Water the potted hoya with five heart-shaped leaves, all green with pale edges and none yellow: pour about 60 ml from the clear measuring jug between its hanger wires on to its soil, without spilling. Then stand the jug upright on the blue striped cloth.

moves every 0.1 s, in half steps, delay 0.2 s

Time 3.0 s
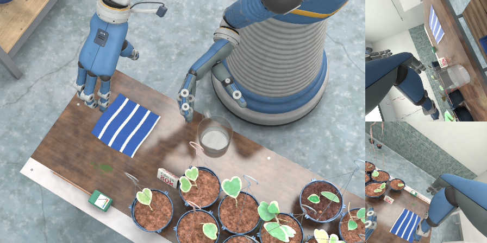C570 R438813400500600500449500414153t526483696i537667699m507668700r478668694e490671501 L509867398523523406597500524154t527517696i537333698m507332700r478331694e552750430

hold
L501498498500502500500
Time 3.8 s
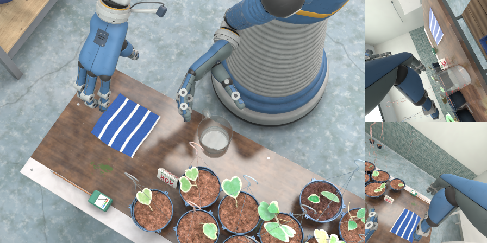C570 R438813400500600500449500414153t526483696i537667699m507668700r478668694e490671501 L508867398521522405598500522154t527515697i537336699m507335699r478334694e553753429

L506542481t500493502i500503501m500501500e531568459
L505560474t500497500i500502500m500503500e545588448
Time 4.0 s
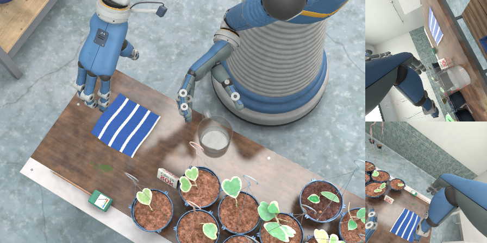C570 R438813400500600500449500414153t526483696i537667699m507668700r478668694e490671501 L508868397521522405598500522150t527513697i537338700m507337699r478337694e553754428

L506570467t500496501m500501500e551600448
L507574464t500494501i500503500m500502500e542592464
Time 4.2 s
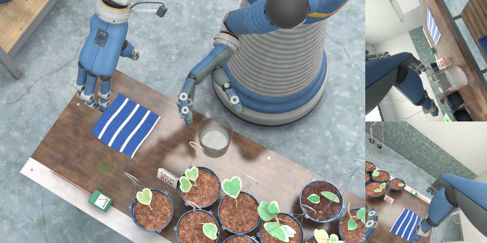C570 R438813400500600500450500414153t526483696i537667699m507668700r478668694e490671501 L508873395522522405597499522145t527509699i537339700m507338699r478339694e556759424

L508570462499504502500t500502500i500499500e542578468
L505560463i500499500e540570474
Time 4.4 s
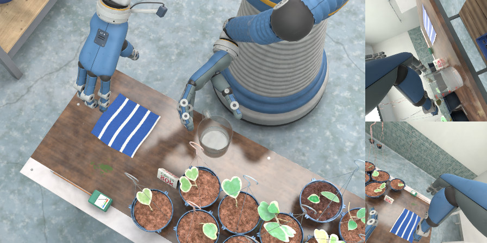C570 R438813400500600500450500414153t526483696i537667699m507668700r478668694e490671501 L508879392523522405597499523142t527508699i537341700m507339699r478339694e560767420

L505552465t500500499i500503500m500505500r500505500e536554477
L503538469t500498499m500505500e524536486
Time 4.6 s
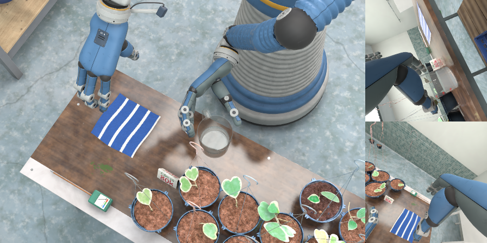C570 R438813400500600500450500414153t526483696i537667699m507668700r478668694e490671501 L509885389522521405597500523141t527507699i537341700m507340699r478339694e563775418

L502526475t500498499m500505500r500505500e515520491
L503516484t499497499i500503499m500504500r500504500
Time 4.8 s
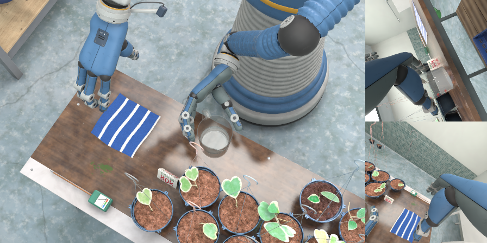C570 R438813400500600500449500414153t526483696i537667699m507668700r478668694e490671501 L509890386522521405597500522138t527507699i537344700m507343699r478342694e566780416

L502508490t499496500
L502502496502502501500t500494501i500502500m500502500
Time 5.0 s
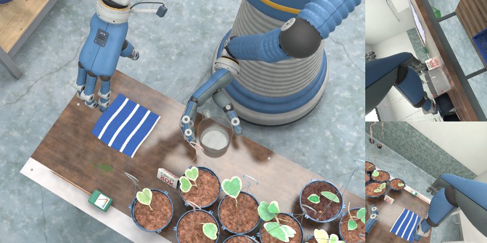C570 R438813400500600500449500414153t526483696i537667699m507668700r478668694e490671501 L509892384521521405598500522135t527506698i537345700m507345699r478345694e567783416

L503498499t500498500i500501500
hold
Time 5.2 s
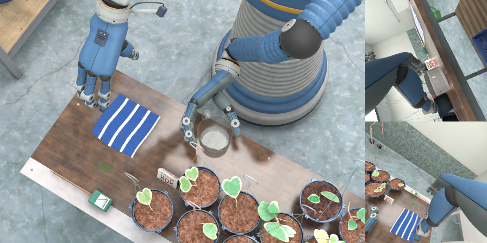C570 R438813400500600500450500414153t526483696i537667699m507668700r478668694e490671501 L509893383521522405598500521130t526503698i537348699m507347699r478347694e568783415

Lt500497500i500505500m500505500r500505500
Lt500496500i500505500
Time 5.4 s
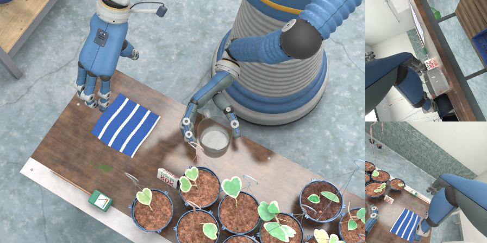C570 R438813400500600500450500414153t526483696i537667699m507668700r478668694e490671501 L509893383521522405598500521127t526501698i537348700m507348699r478347694e568783415

Lt500495500i500506500m500505500r500505500
Lt500496500i500505500m500505500r500505500
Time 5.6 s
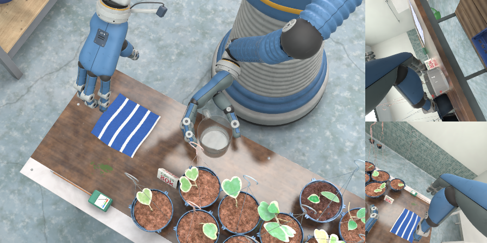C570 R438813400500600500450500414153t526483696i537667699m507668700r478668694e490671501 L509893383520522405598500521124t526500698i537351700m507350699r478350694e568783415

Lt500496500i500506500m500505500r500505500
Lt500496500i500506500m500505500r500505500
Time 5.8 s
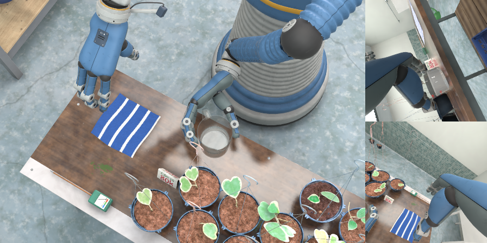C570 R438813400500600500449500414153t526483696i537667699m507668700r478668694e490671501 L509893383520522405598500521117t527496698i537354700m507353699r478352694e568783415

Lt500496500i500506500m500505500r500501500
Lt500496500i500501500m499500500
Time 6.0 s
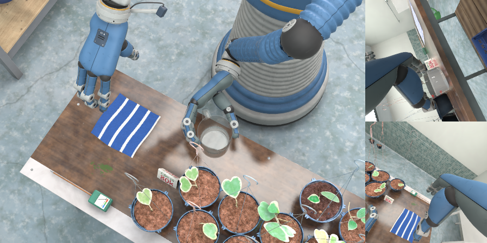C570 R438813400500600500449500414153t526483696i537667699m507668700r478668694e490671501 L509893383520522405598500521111t527494698i537358700m507356699r478355693e568783415

Lt500499500i500501500m499500500r500501500
Lt500490500i500507500m500503500r500502500
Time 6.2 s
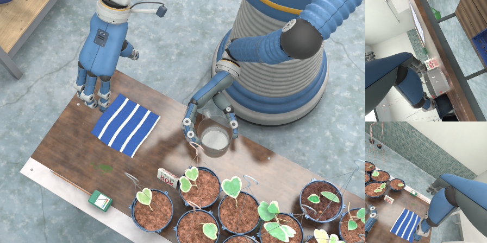C570 R438813400500600500449500414153t526483696i537667699m507668700r478668694e490671501 L509893383520522405598500521108t527493698i537360699m507358699r478356693e568783415

Lt501479500i500513500m501507500r500503500
Lt501473499i500516500m501509499r500504500
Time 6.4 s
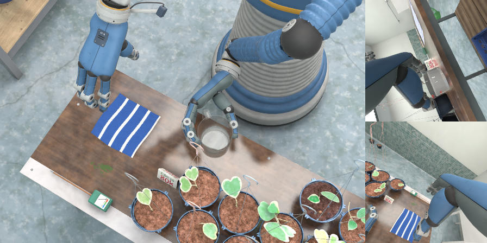C570 R438813400500600500449500414153t526483696i537667699m507668700r478668694e490671501 L509893383520522405598500521108t527492698i537360699m507357699r478356693e568783415

Lr500505500
L504490502t501472499i500517500m500510499
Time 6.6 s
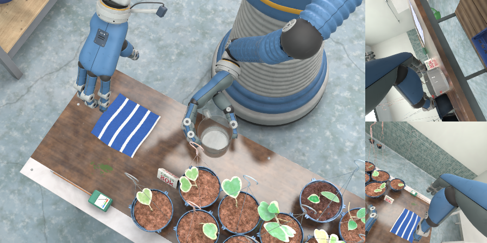C570 R438813400500600500449500414153t526483696i537667699m507668700r478668694e490671501 L509893383520522405598500521105t527490698i537361699m507359700r478357693e568783415

L504480502
L502462501
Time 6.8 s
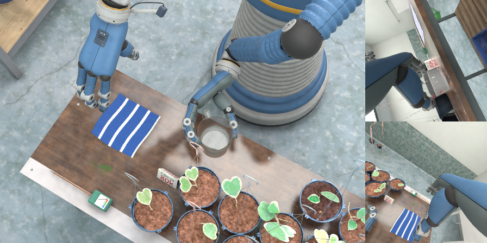C570 R438813400500600500450500414153t526483696i537667699m507668700r478668694e490671501 L509893383520522405598500521104t527490698i537362700m507359699r478357693e568783415

L500448500t499472498r500504500
L502450501
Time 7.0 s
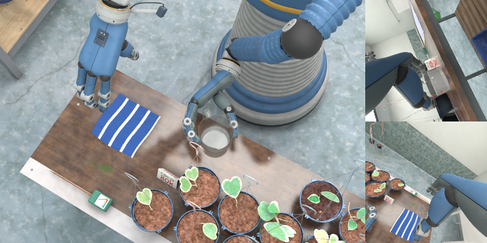C570 R438813400500600500449500414153t526483696i537667699m507668700r478668694e490671501 L509892383520523405598500521104t529490698i537362700m507360699r478358693e568782415

L502462501
L502478501
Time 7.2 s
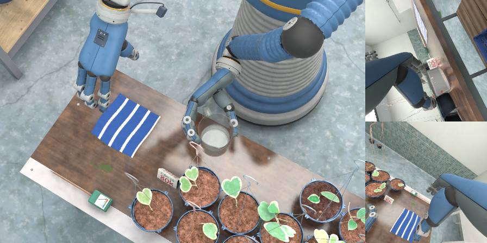C570 R438813400500600500450500414153t526483696i537667699m507668700r478668694e490671501 L509888383520523405598500520104t529490698i537362700m507360699r478359693e568779414

Lt497472498
hold
